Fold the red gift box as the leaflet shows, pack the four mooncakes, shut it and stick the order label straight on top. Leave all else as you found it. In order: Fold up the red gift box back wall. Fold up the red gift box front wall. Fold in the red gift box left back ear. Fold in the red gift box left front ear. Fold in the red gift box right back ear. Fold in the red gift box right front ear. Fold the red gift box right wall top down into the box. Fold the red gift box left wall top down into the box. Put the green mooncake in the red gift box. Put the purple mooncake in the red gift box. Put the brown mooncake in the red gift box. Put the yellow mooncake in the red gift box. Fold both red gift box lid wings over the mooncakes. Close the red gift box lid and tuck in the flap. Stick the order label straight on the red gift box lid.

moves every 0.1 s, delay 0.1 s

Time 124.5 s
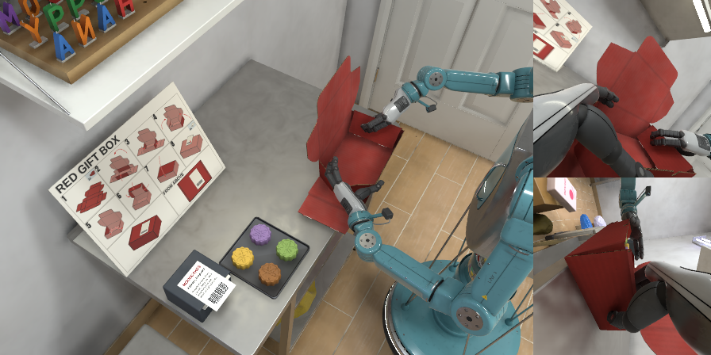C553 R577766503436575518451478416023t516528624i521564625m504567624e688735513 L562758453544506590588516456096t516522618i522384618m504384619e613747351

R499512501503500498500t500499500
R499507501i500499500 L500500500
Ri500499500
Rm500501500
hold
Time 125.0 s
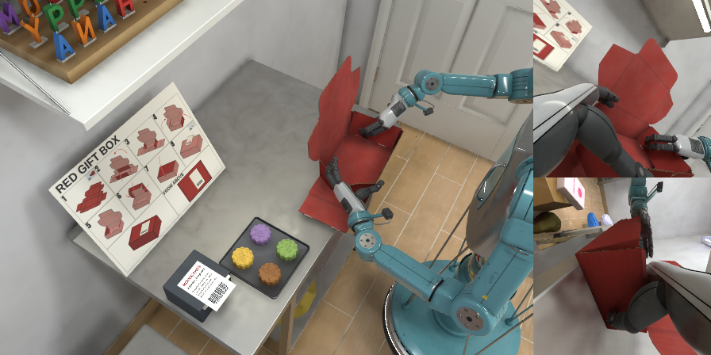C553 R576770504438576520451482415025t515527624i521565625m504568625e687736513 L562758453544506590588516456096t516522618i522384618m504384619e613747351

Rt501505499i500495499m500499499
R501501502t502516496i499488497m500495498
R501501503t503527491i499482494m501491497
R501501503t502519494i499487496m500494499
R501500503t501509497i500491497m500498500
R501500503t502510497i499488496m500498500
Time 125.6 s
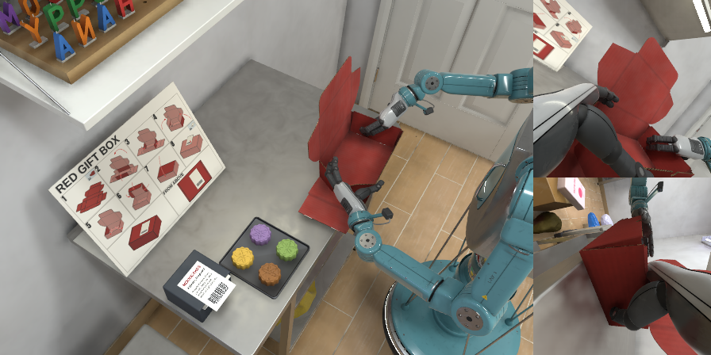C553 R577771505438576520451482415012t515535622i521561624m504562623e687735513 L562758453544506590588516456096t516522618i522384618m504384619e613747351

R501500503t502514495i499486495m500497499
R501500503t502517494i499485495m500496499
R501500503t503518494i500485495m500495499
R500500502
R500500502t503518493i499485494m500495498
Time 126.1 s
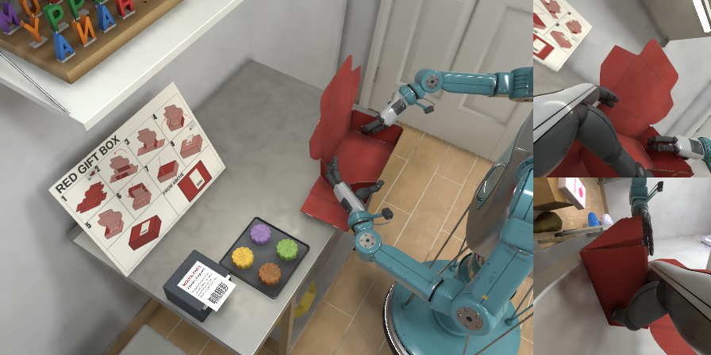C553 R577771506438576520451483415010t514535623i521559624m504561624e688735514 L562758453544506590588516456096t516522618i522384618m504384619e613747351

Rt503519493i499484494m500495498
hold
hold
hold
R501500500500499500500
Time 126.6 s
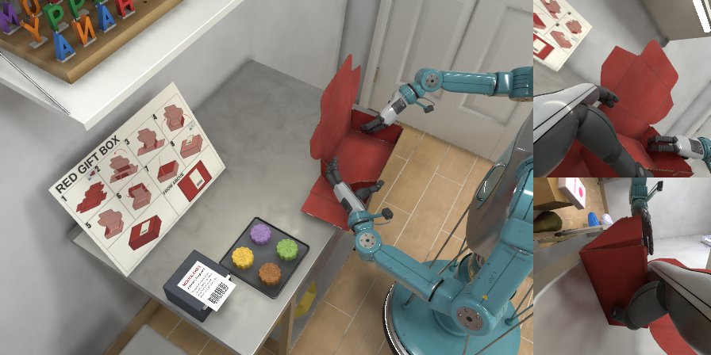C553 R577771507438576520451482415009t515536623i522558625m504560624e688735514 L562758453544506590588516456096t516522618i522384618m504384619e613747351

hold
hold
R500500501
hold
hold
hold
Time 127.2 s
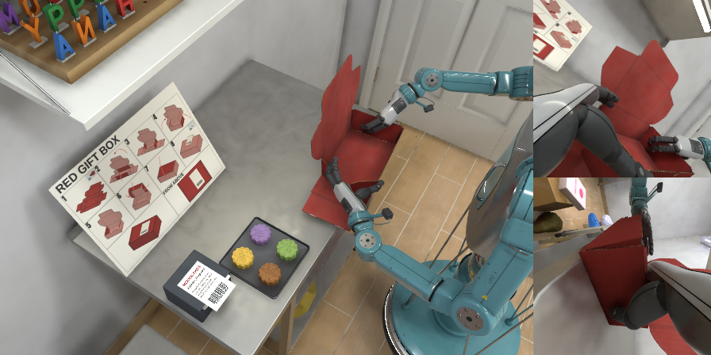C553 R577771507438576520451482414009t515536623i522558625m504560624e688735514 L562758453544506590588516456096t516522618i522384618m504384619e613747351

Rt502510497i499492497m500497499 L503501502500499502500
Rt500501500i500499500m500499500 L505503504501498504500
Rt500499500i500501500m500501500 L505504504501498504500
Rt500499500i500501500m500502500 L504504504501499502500
Rt500499499i500501499m500502499 L503504504
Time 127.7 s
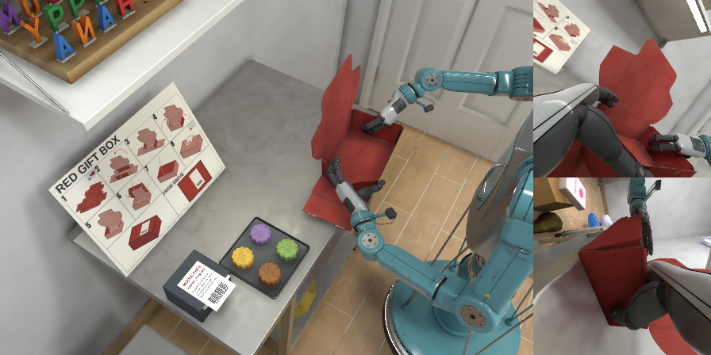C553 R577771507437575520451482414013t515533624i522561625m504561624e688735514 L563759454541507591588520458096t516522618i522384618m504384619e616748354

L502504503
hold
L500501501
Lm499500500
Rt501496502i499502501m500502502
Rt501499501i499500500m500503502 L500501500t500498501i500503502m499502502
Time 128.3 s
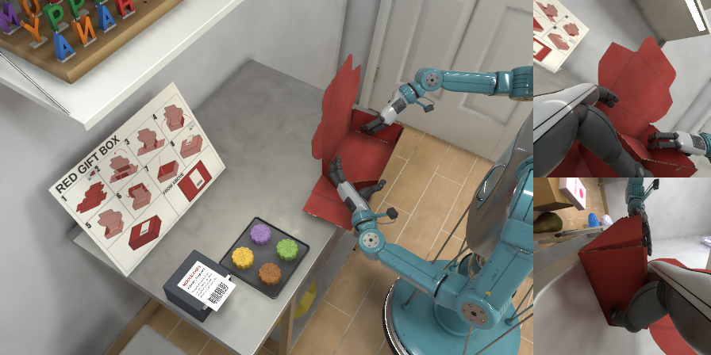C553 R577771507438576520451482414016t515532623i522562625m504563623e688735514 L564760455541507591588521458096t516522618i522384618m505384619e617748355

Rt501504500i499497499m500501501 Lt500496502i500505503m499505503
Rt500499500i499501500 L500502501t500497501i500502501m499502500
L501502501t500487504i499508503m499505501e498500498
Rt500497501 L501502501t500478505i499513504m499508501e497499496
Ri500501500 L501502501t500475505i499516504m499509502e496499496
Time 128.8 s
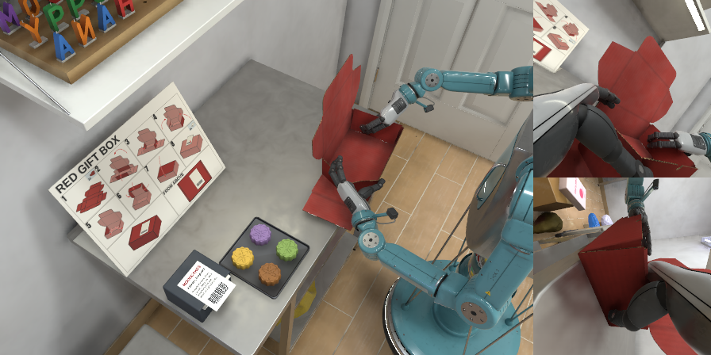C553 R578771507438576520452482414020t515530624i521565625m504565625e688735514 L564761455541507591588521458096t515516620i521389621m505387621e616748355

Lt500482503e497499497
Rt500501500 Li500506502m500504502
Ri500499500 Lt500523496i501486497m500494500
L500500500
Rt500502499
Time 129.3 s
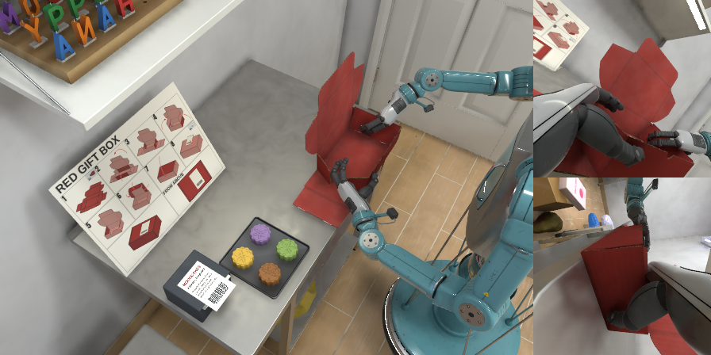C553 R578771507438576520451482414023t515528625i521566625m504565625e688735514 L565761456541507591588521458085t515497625i521401625m504395623e615748354

Ri500498500
Lt500502499m500499500
hold
R501500500i501498500
L501500500
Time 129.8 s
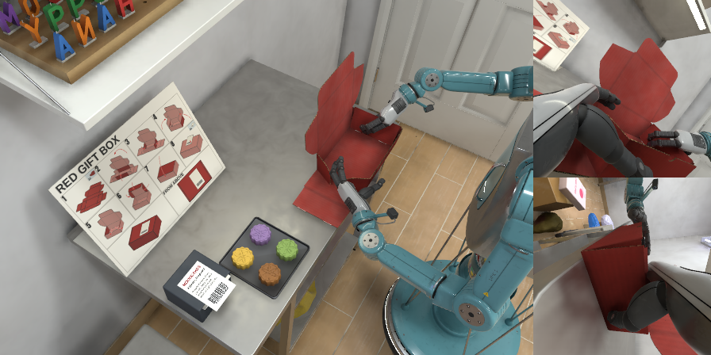C553 R578771507438576520451482414022t515528624i521565626m504565625e688735514 L565761456541507591588520458096t515517621i521390622m504389623e615748354

Ri500498499
hold
Rt500501500
Lt500501499i500499499m500499499
L498497499t500506497i500493496m500493496
L496493499t501512493i500488492m500488492
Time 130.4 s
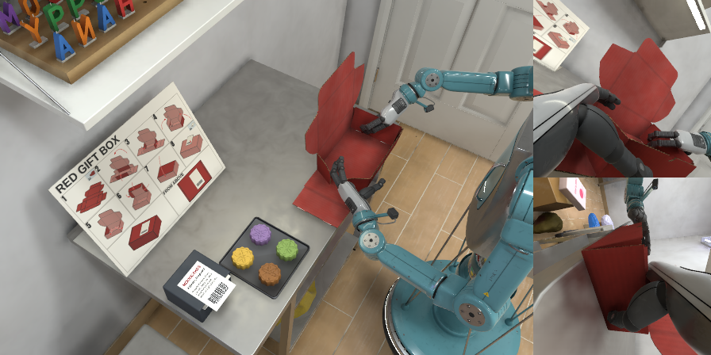C553 R578771507438576520451482414021t515529624i521564625m504565625e688735514 L565761456541507591589520458096t515518620i521389621m504388622e615748354

R500500501500501500500 L495493499501501501500t503512493i500489492m500489492
R500499501500502500500 L495496501501503501500t501507495
R500499501500502500500i500499500 L495499502500503501500t499503497
R500500502500502500500i500499500 L495500503500503501500
R500500502500502500500i500499500 L495499503501503501500i500499500
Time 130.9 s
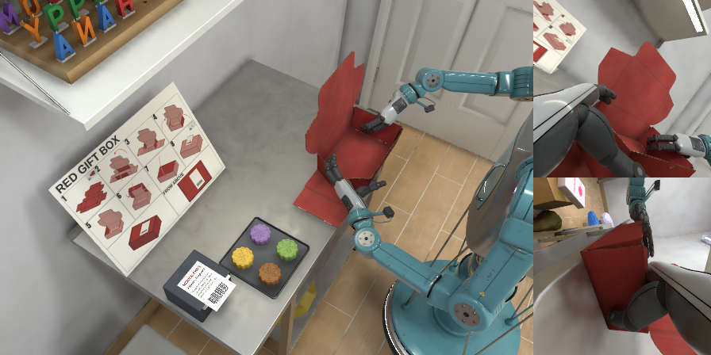C553 R578771508438576521450483415021t515529624i521564625m504565625e688735514 L562759456544507590587522456096t517530613i521377613m504376613e612747354

R500499501500502500500t500501501i500499500 L494499502501503501500
R500499501500502500500i500499500 L494499502501502501500
R500500502500502500500i500500499 L495500502500502501500
R500500501500502500500i500500499 L497502503500502501500
Rt500502499 L498505502
